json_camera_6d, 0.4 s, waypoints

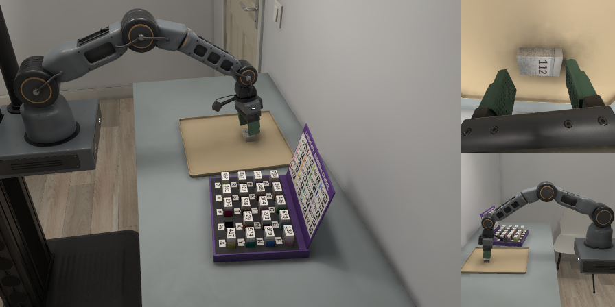R 63 -93 1410, 11 83 55, -37 -48 80, 65. Base. Camera 804, 2 -81 -59
{"arm": {"position": [0.063, -0.093, 1.410], "rotation": [-0.923, 0.292, -0.250, -0.368, -0.482, 0.795], "gripper": 0.065}, "base": [0.000, 0.000, 0.000]}

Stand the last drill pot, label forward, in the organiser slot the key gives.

{"arm": {"position": [0.060, -0.098, 1.414], "rotation": [-0.716, 0.251, -0.651, -0.698, -0.252, 0.670], "gripper": 0.043}, "base": [0.000, 0.000, 0.000]}
